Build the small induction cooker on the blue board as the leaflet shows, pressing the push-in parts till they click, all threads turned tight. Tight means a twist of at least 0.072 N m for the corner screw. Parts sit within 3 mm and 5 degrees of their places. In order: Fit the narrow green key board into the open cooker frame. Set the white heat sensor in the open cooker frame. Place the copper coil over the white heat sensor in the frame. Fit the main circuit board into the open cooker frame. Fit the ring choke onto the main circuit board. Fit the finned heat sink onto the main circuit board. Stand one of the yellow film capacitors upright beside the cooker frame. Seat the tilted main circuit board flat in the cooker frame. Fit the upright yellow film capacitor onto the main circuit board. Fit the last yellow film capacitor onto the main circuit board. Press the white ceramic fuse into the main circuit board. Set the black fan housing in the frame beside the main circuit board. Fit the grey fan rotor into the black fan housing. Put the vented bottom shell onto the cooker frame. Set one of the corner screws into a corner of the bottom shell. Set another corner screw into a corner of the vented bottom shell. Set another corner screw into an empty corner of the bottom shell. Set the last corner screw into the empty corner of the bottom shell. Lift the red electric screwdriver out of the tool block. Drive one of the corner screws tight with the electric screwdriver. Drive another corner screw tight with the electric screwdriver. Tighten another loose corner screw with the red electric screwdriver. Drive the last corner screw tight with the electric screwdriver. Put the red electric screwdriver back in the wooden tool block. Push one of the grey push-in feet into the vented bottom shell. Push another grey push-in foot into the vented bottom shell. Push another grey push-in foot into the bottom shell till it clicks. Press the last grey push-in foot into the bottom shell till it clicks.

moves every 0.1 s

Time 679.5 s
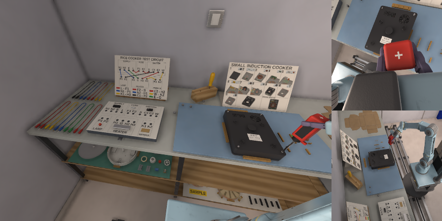C542 R626589329472560575594500535042e574524259

hold
hold
hold
hold
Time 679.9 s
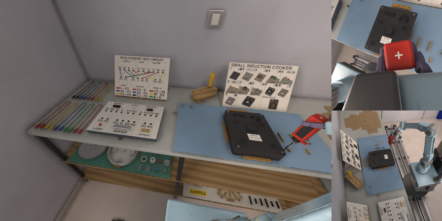C542 R626589329472560575594500535042e574524259

hold
R500505501
hold
hold
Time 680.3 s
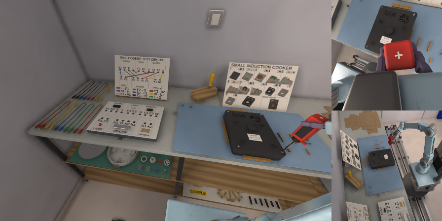C542 R626589329473560575594500535042e574524259

hold
hold
hold
hold
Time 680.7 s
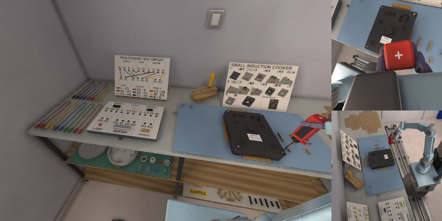C542 R626589329472560575594500535042e574524259

R500505500
hold
hold
hold
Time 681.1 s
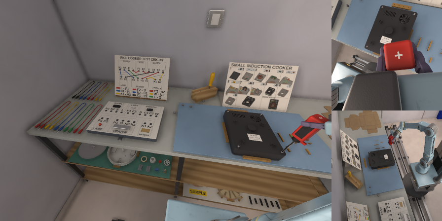C542 R626589329472560575594500535042e574524259

hold
hold
hold
R500504500
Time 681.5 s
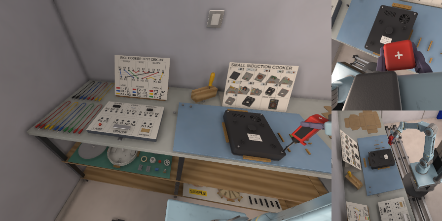C542 R626590329472560575594500535042e574524259

hold
R500505500
hold
hold
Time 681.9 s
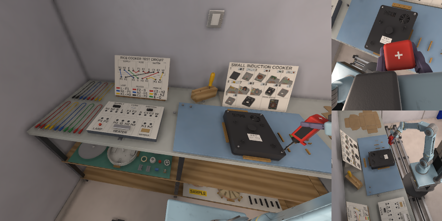C542 R626590329472560575594499535042e574524259

hold
hold
hold
hold
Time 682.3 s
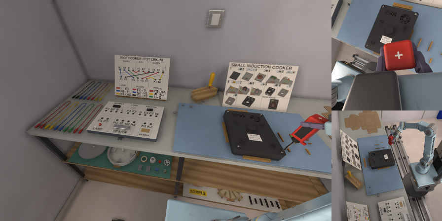C542 R626590329471560575593499537042e575524259

R501504501
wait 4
R500505500
hold
hold
R501504500
hold
hold
R501505501
hold
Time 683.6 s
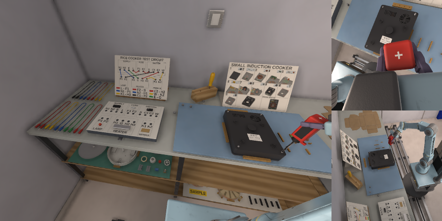C542 R626590329472560575593500536042e575524259

hold
R500502500499500501500
R500500499499497501500
R500498499
R500497499
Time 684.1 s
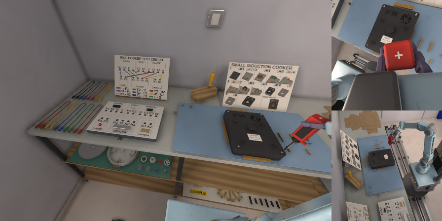C542 R626589329469560574592500538042e575524259

R499495499500500500500
R500494500
R500494500
R501494502
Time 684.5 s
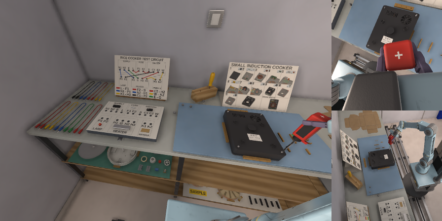C542 R626587329469560574592501538042e574524259

R503494514
R505495528
R507497541500501500500
R509499550
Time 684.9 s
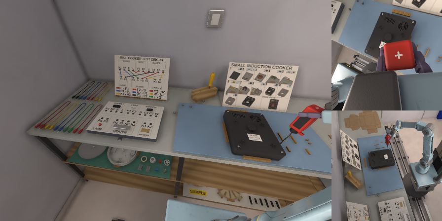C542 R628585340469560574593501538042e579526263

R510500554500502499500
R510500555
R509500554
R510501556500502500500
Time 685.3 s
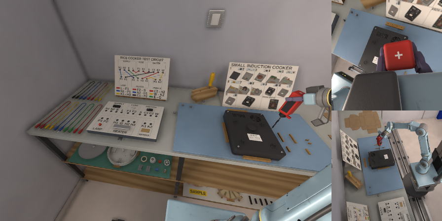C542 R632585365470560574593500537042e589532275

R510500554
R509499551
R508500542
R505500530501502500500
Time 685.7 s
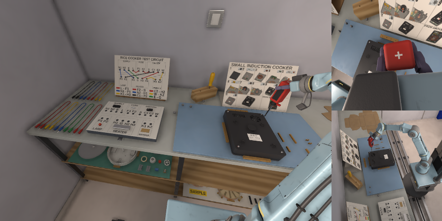C542 R636586386471560574593501536042e597541289

R503499515
hold
R500499500
hold
hold
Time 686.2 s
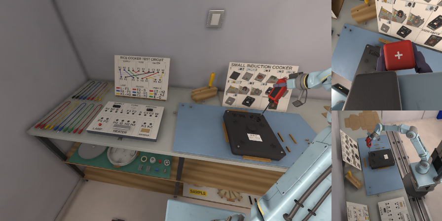C542 R637586390472560575594501534042e598542291

R499500500500499499500
R497501500500498499500
hold
hold
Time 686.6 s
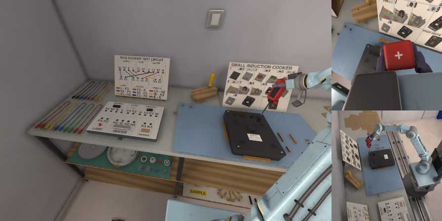C542 R636586390471560575593500536042e598543291

hold
hold
R500501500
R500503501
R500504501
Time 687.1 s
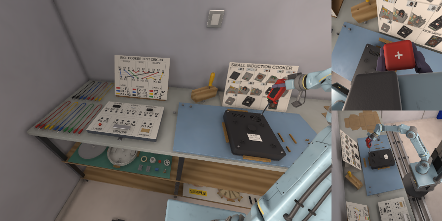C542 R636587391471560575593500535042e598543292

R500504500
R500504499
R501504499500500499500
R501499500
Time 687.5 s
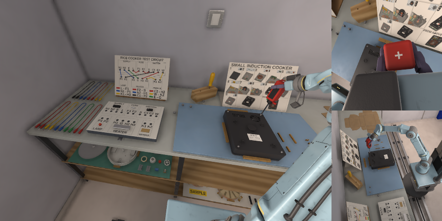C542 R636588391472560575593500536042e598543292

hold
hold
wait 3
R501501500
R501503500
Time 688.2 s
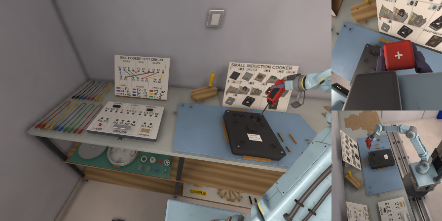C542 R636588391471560575593500536042e598543292

R501504500
R501505500
R501506500500500499500
hold
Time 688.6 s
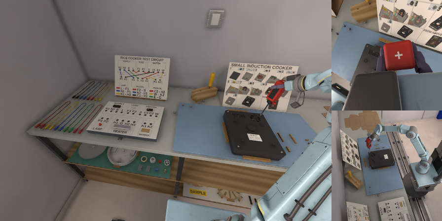C542 R636588391471559575593500536042e599543292

hold
hold
hold
hold
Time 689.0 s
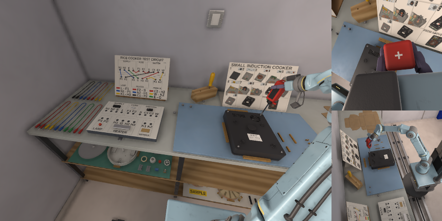C542 R636588391471559575593500536042e598543292

R501506501
hold
hold
hold
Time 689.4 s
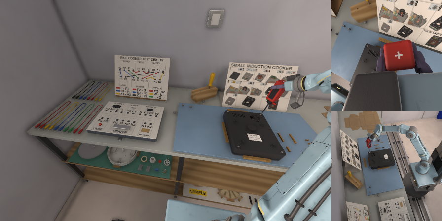C542 R636588391471559575593500536042e598543292

hold
R501506501
hold
hold
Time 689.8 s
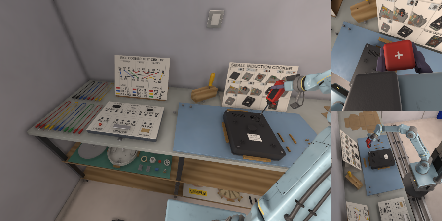C542 R636588391471560575593500536042e598543292

hold
hold
hold
hold
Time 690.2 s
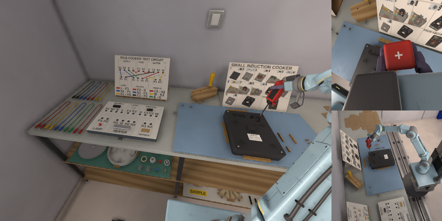C542 R636589391471560575593500536042e598543292

R502506500
hold
R501506501
R501506501
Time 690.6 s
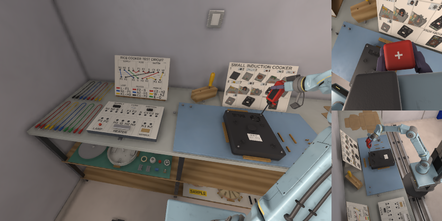C542 R636589391471559575593500536042e599543292

hold
hold
R501506501
hold
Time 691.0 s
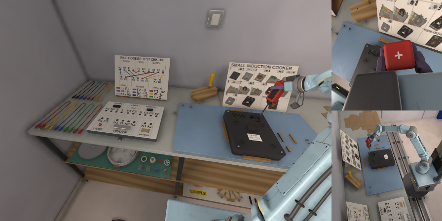C542 R636589391471559575593500536042e599543292

hold
R502507501
hold
R501506501
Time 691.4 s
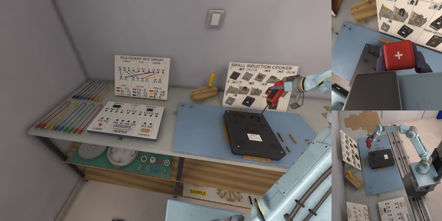C542 R636589391471559575593500536042e599543292

R501506501
hold
hold
R502506500
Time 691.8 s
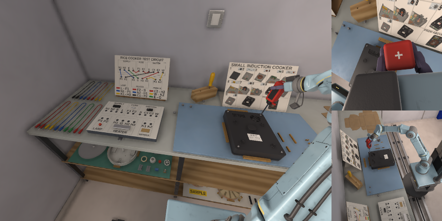C542 R636589391471559575593500536042e599543292

hold
hold
hold
R502507501
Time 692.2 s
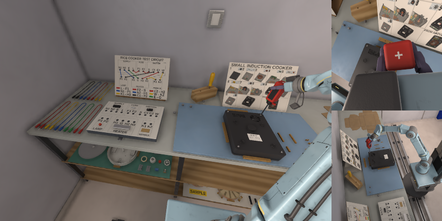C542 R636589391471559575593500537042e599543292

hold
R502506501
hold
hold
hold
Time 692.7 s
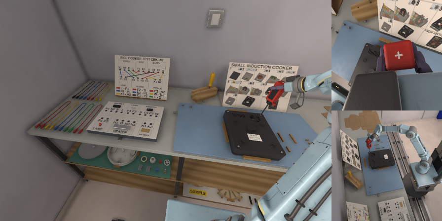C542 R636589391470559575593500537042e599543292

hold
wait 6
R502504500499499500500
R501501500499497500500
R501500500
